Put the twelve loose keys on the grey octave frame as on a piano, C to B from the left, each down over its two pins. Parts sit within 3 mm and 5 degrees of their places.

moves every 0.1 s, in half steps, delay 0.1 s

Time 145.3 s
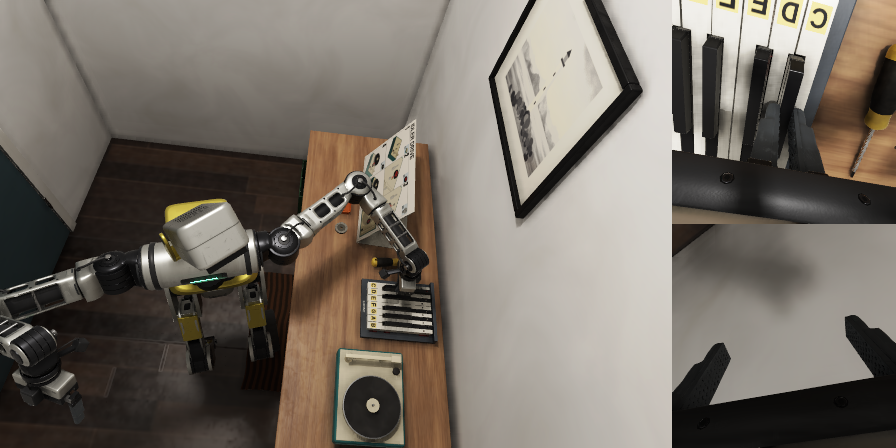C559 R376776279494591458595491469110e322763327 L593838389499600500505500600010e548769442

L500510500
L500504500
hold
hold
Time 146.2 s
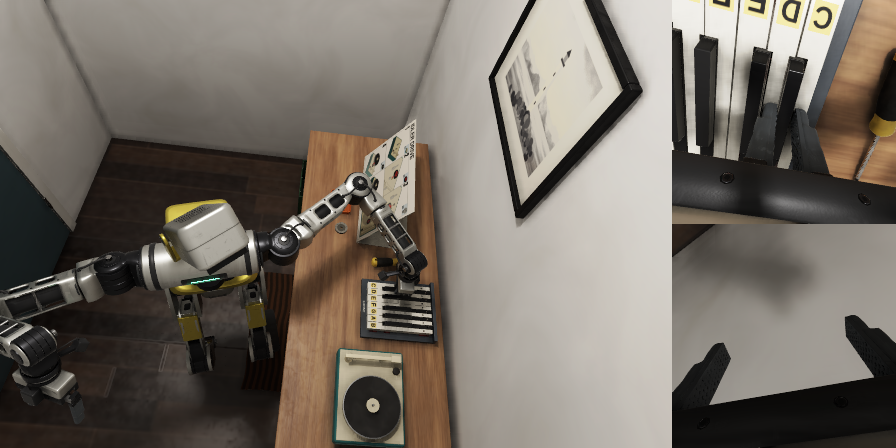C559 R376776279494591458595491469110e322763327 L593840389499600501505499600015e548769442

L500474500
L492454501
L481436502
L470424500500500500540e481492517
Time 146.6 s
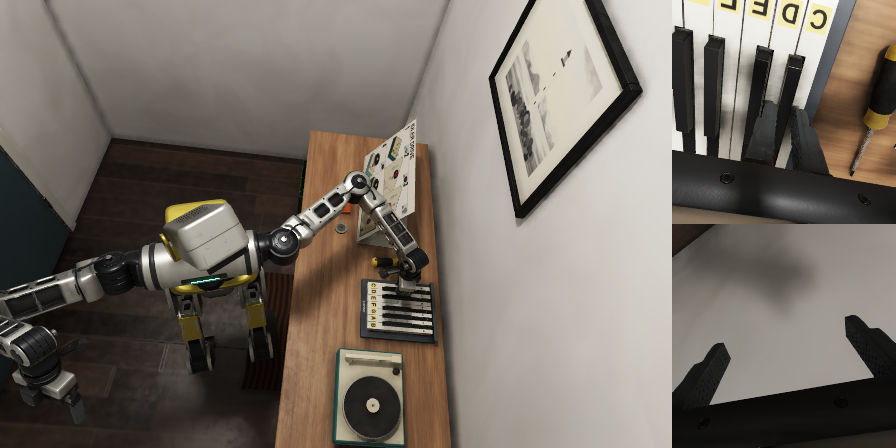C559 R376776279494591458595491469110e322763327 L592833389499600500505500600015e546767443

L459416500500500500540e476496521
L454420500500500500540
L457434501501500502540
L465450500501500502540
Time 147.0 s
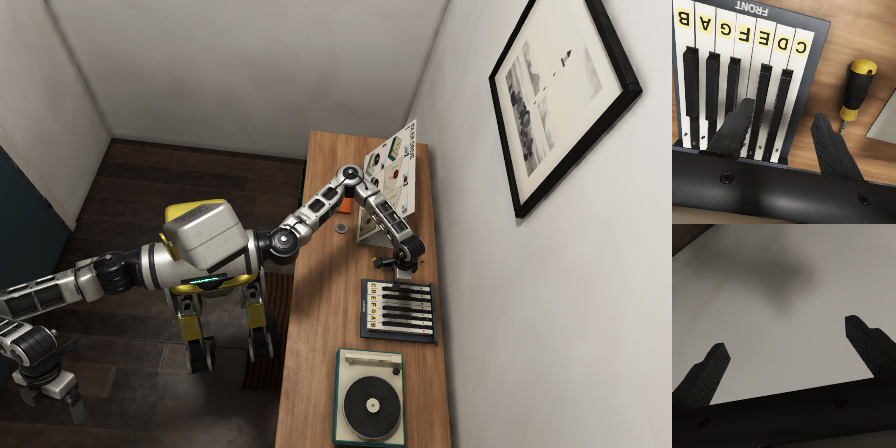C559 R376776279494591458595491469110e322763327 L583815389500600500505500600058e541765447

L476462500500500500537
L485476500
hold
hold
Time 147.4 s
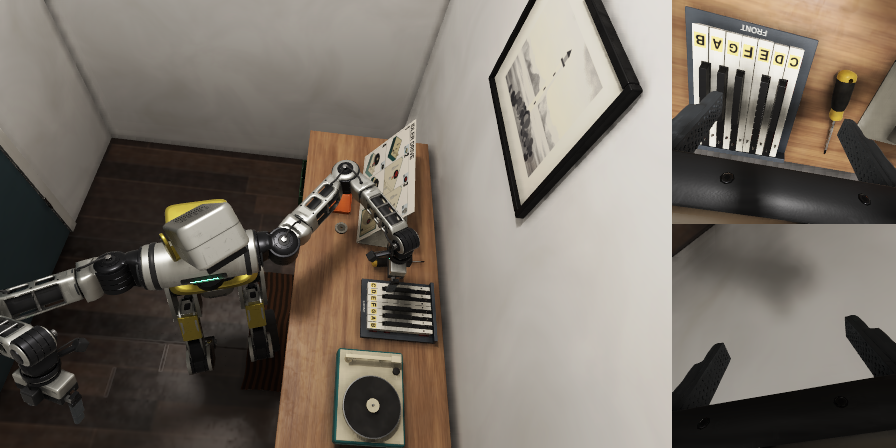C559 R376776279494591458595491469110e322763327 L578808389500600501505499600110e539764448

hold
hold
hold
hold
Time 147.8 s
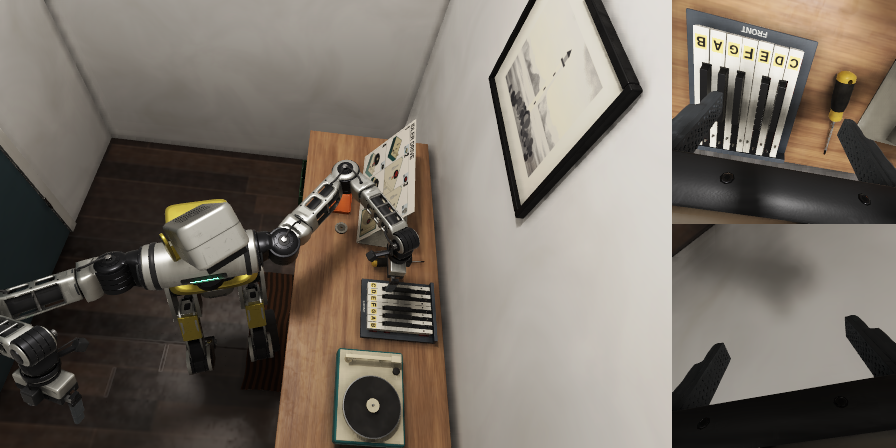C559 R376776279494591458595491469110e322763327 L579808389500600501505499600110e540764448

hold
hold
hold
hold
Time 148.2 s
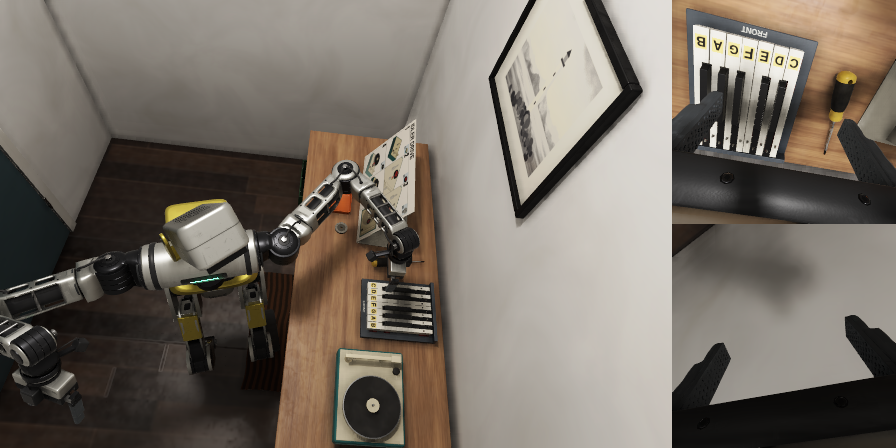C559 R376776279494591458595491469110e322763327 L579808389500600501505499600110e540764448

hold
hold
hold
hold
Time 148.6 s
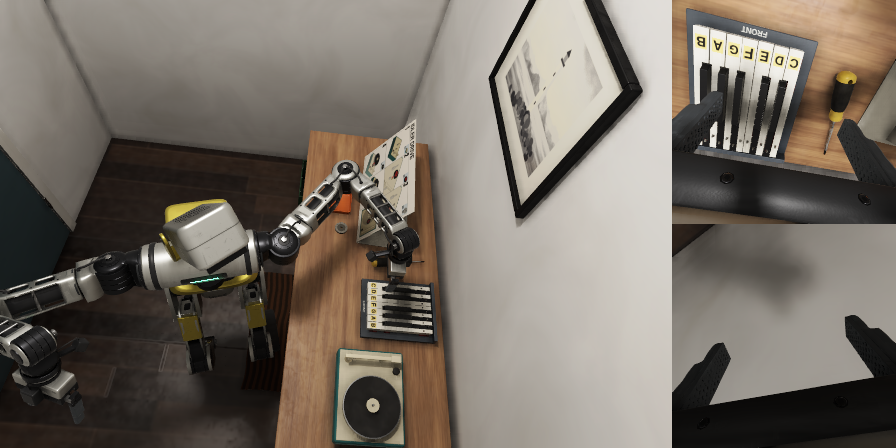C559 R376776279494591458595491469110e322763327 L579808389500600501505499600110e540764448

done
